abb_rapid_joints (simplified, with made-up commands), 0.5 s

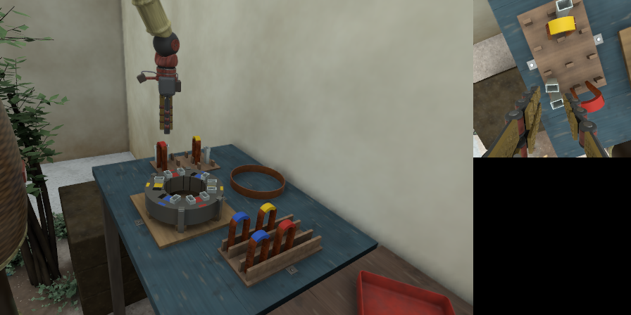R joints -23 39 35 72 -1 34 42, 622 249 147, 0 -1 -100, -31 -95 1, 33. Torso joints 424. Base. Camera 245 -685 509, 55 72 -42, 82 -56 10
MoveAbsJ [-23.0,39.3,34.6,71.8,-0.7,34.0,41.7], v10, fine, tool0;
g_MoveTo 33.5;
Set_torso [423.9];
Set_base [0.0,0.0,0.0];

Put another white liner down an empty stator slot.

MoveAbsJ [-22.9,40.8,34.8,70.9,-0.6,33.2,41.5], v30, fine, tool0;
Set_base [0.1,0.0,0.0];
